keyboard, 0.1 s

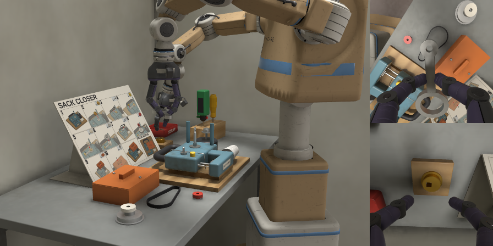R -100 439 1833, -23 97 11, -41 0 -91, 50, tips 0 -33 146, 0 33 147. L -60 269 1287, 0 100 0, -96 0 -28, 6, tips 0 11 145, 0 -12 146. Base. Camera 512, 0 23 97, 100 0 0

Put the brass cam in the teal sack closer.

R> f1 L> x6
